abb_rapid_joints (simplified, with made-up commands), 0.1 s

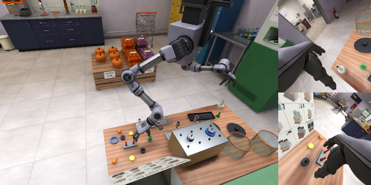R joints -55 37 112 0 -82 144, 57 -528 150, 0 0 -100, -47 -88 0, 87, tips 15 -4 124, 25 98 126, 5 99 125, -11 40 66, -27 38 59. L joints -21 7 133 -14 -81 33, 340 340 292, 0 0 -100, -87 -50 0, 96, tips 15 12 123, 26 -105 124, 5 -106 125, -16 -106 122, -40 -102 103. Torso joints 607. Base. Camera 388 -985 1038, -49 59 -64, 75 66 3
T_ROB_R: MoveAbsJ [-54.8,37.2,111.6,-0.3,-82.2,144.3], v10, fine, tool0;
T_ROB_R: g_MoveTo 87.3;
T_ROB_R: Set_thumb [14.7,-4.1,124.4];
T_ROB_R: Set_index [25.2,97.9,125.6];
T_ROB_R: Set_middle [5.0,98.6,125.2];
T_ROB_R: Set_ring [-11.3,40.1,66.0];
T_ROB_R: Set_little [-27.1,37.7,59.1];
T_ROB_L: MoveAbsJ [-20.7,6.9,132.9,-13.5,-80.7,32.7], v10, fine, tool0;
T_ROB_L: g_MoveTo 96.0;
T_ROB_L: Set_thumb [15.0,12.0,123.1];
T_ROB_L: Set_index [25.9,-105.4,124.4];
T_ROB_L: Set_middle [5.0,-106.2,125.3];
T_ROB_L: Set_ring [-16.1,-106.3,121.7];
T_ROB_L: Set_little [-39.7,-102.0,103.2];
Set_torso [607.5];
Set_base [0.0,0.0,0.0];

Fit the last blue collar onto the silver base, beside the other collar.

T_ROB_R: MoveAbsJ [-59.7,41.0,105.6,7.1,-75.3,155.1], v400, fine, tool0;
T_ROB_R: g_MoveTo 87.4;
T_ROB_R: Set_thumb [14.8,-4.0,124.4];
T_ROB_R: Set_index [25.5,97.9,125.7];
T_ROB_R: Set_middle [5.0,98.3,125.2];
T_ROB_R: Set_ring [-11.4,40.0,65.5];
T_ROB_R: Set_little [-27.3,37.6,59.2];
T_ROB_L: MoveAbsJ [-20.8,6.9,132.9,-13.6,-80.6,32.6], v10, fine, tool0;
Set_base [0.0,0.1,0.0];
